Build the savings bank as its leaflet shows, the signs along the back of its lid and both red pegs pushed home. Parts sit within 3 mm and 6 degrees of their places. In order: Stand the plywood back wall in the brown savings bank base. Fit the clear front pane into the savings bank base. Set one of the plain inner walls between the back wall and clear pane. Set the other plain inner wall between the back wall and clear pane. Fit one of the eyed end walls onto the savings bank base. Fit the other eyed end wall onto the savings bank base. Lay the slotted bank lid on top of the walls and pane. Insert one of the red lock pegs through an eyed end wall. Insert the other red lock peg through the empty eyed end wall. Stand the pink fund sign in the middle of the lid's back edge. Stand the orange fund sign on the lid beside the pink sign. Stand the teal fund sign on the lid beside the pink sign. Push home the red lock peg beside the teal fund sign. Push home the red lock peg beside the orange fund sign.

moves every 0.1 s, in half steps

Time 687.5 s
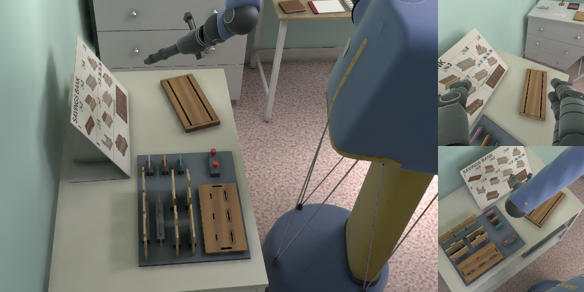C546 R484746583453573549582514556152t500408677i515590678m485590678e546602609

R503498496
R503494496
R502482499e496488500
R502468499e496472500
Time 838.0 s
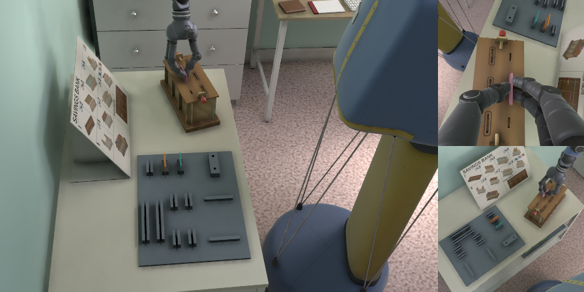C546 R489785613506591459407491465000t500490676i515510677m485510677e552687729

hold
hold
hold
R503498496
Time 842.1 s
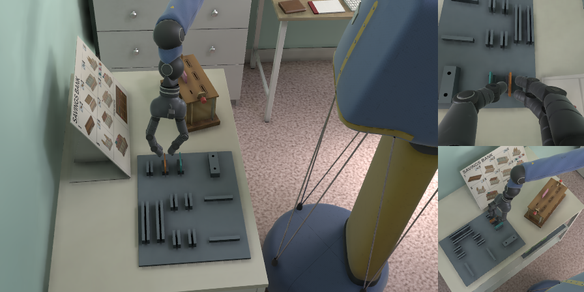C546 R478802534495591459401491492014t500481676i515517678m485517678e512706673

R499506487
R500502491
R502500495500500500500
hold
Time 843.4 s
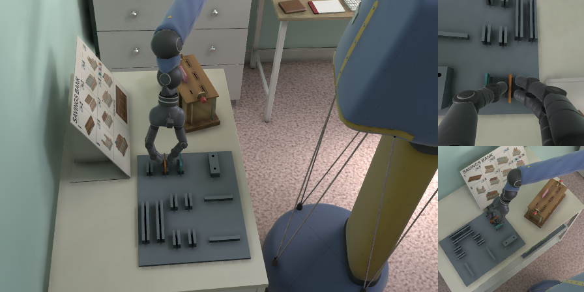C546 R478809532495591460401491492014t500481676i515517678m485517678e512711668

R502516499e502508499
R503508496e500500500
Re500500500
R502498499
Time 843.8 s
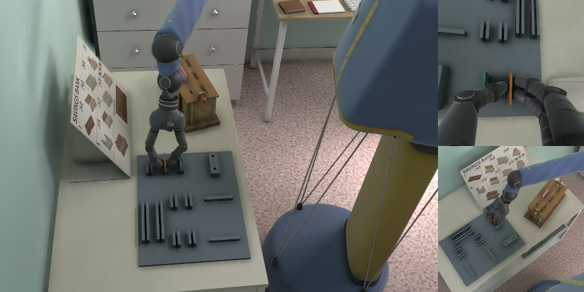C546 R478812532495591460401491492014t500481676i515517678m485517678e512711668

Rt500503500i500496500m500497500
Rt500504500m500496500
Ri500496500
Rt500504500i500495500m500496500
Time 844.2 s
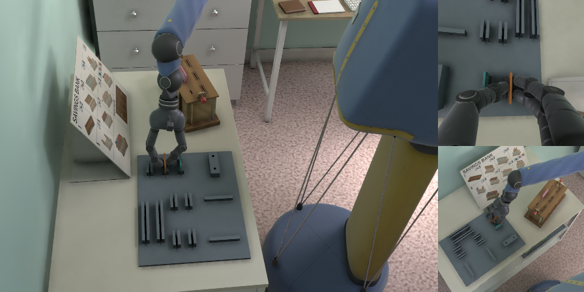C546 R478812532495591460401491492007t500484676i515514678m485514678e512711668

Rt500504500m500496500
Ri500495500m500496500
Rt500499500i500495500m500496500
Rt500499500i500499500m500501500
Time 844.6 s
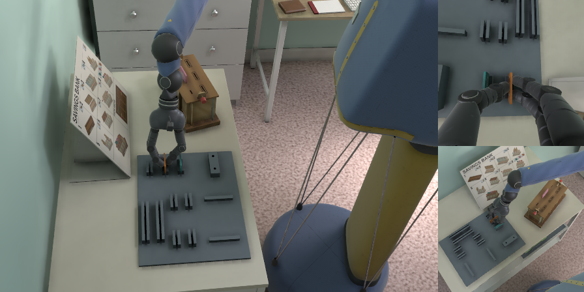C546 R478812532495591460401491492002t500486677i515510678m485511678e512711668

Rt500511495i500492496m500493496
Rt500524488i500485492m500485492
Rt500531483i500478489m500478489
Rt500529484i500479489
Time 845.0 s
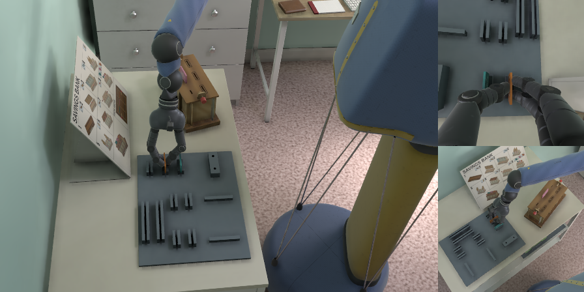C546 R478812532495591460401491492000t500489675i515509678m485509677e512711668

Ri500478489
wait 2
R501480497
R502464499
R500456504
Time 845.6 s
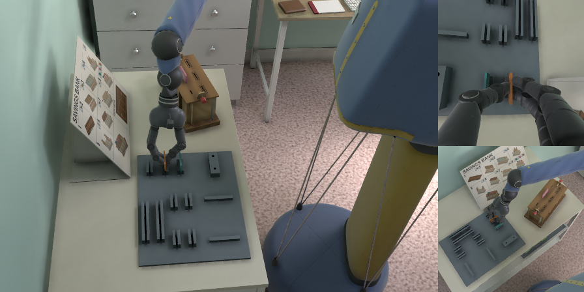C546 R478808532495591460401491492000t500489675i515509678m485509677e512709669

R499454514499500503500
R497450536497498506500
R494446559494494510500e526470575
R487444579492494511500e539470593
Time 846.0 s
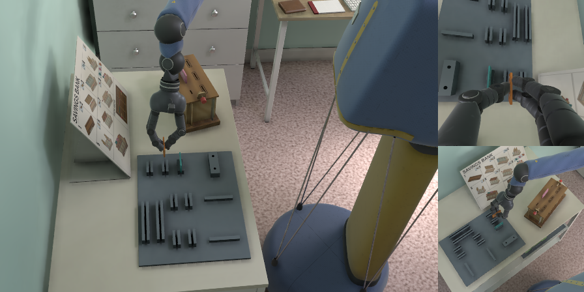C546 R477798540491590458401486491000t500489675i515509678m485509677e515704679

R484446589493494513500e549472603
R484454594493494513500e556476604
R482458595492494511500
R481458596494494510500
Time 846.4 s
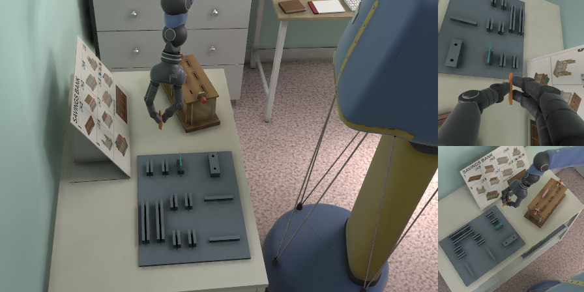C546 R473787560484587452404476488000t500489675i515509678m485509677e526698700

R482460598494494510500
R482464598494496510500e568478584
R482468599497496511500
R487468599499494510500
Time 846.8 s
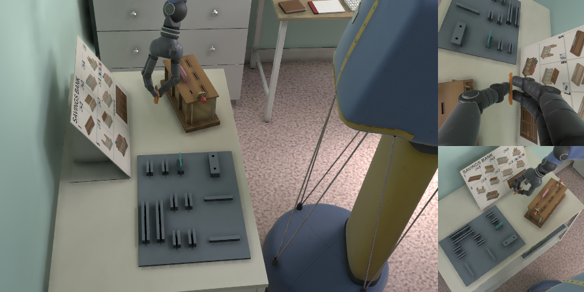C546 R468780582479583449407468485000t500489675i515509678m485509677e541693718

R489472603498494508500
R494476604498494508500e578482569
R499480604499492510500
R509482601501492511500
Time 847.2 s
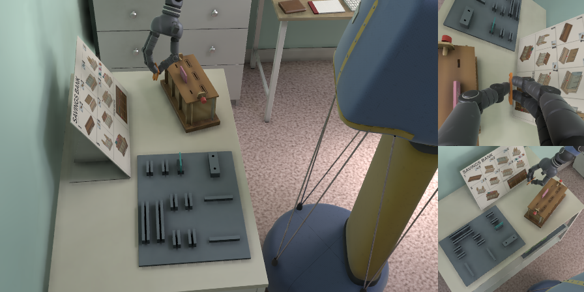C546 R467774605476581447410461481000t500489675i515509678m485509677e557690733

R519492599502492508500
R533500592502490508500e581494551
R545508580503488510500e578492545
R558516559504490507500
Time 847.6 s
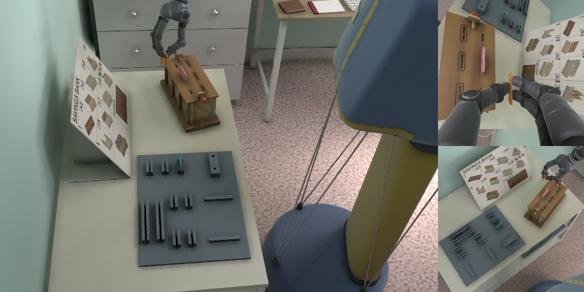C546 R473775626475580446415455474000t500489675i515509678m485509677e575688744

R564524540505492504500
R550522520
R533518506
R520512498502500499500
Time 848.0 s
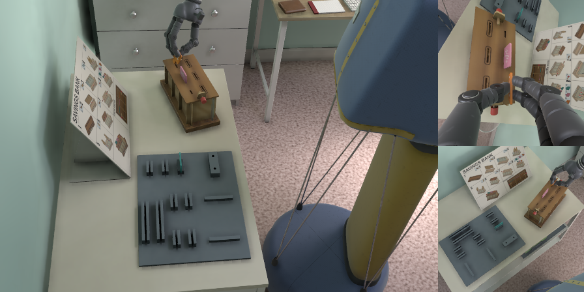C546 R484780632475581447417454470000t500489675i515509678m485509677e585689749

R511506499
hold
R503498498
hold
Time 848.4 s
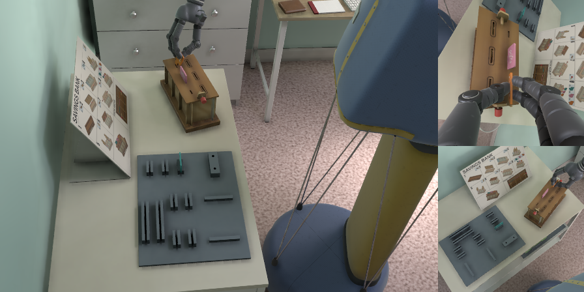C546 R485781632475581447416454470000t500489675i515509678m485509677e586690749

hold
Rt500527485i500477488
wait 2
R501502497
R503506496497502499500
R503508498
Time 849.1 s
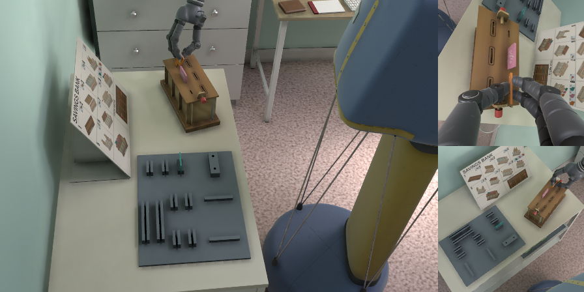C546 R485782632475581447416454470000t500489675i515509677m485509677e586690749

R502506499
R503502498
R503500498501500497500
R498496497507500487500
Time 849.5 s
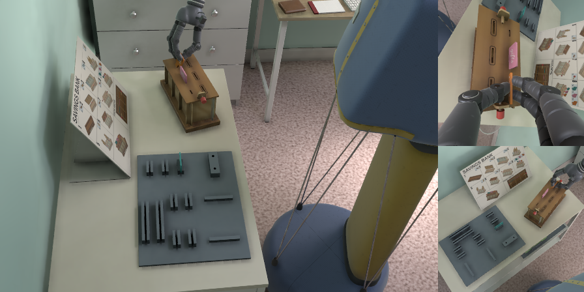C546 R485783632475581447416455471000t500489675i515509677m485509677e586691749

R492494493511500475500e433480471
R487496489514498467500
R484498488515500466500
R485498490516500468500
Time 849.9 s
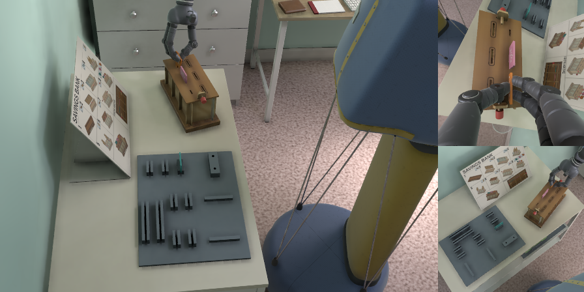C546 R483783631493588454408476468000t500489675i515509677m485509677e569687741

R489498492514500472500
R494502494508500482500
R498506497
R502506499
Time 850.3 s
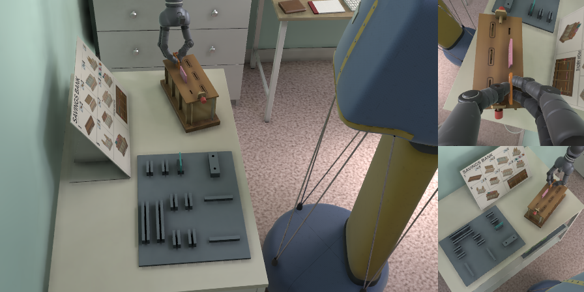C546 R481785630506591459406491467000t500489675i515509677m485509677e559685734

R502504499
hold
R501500497
hold
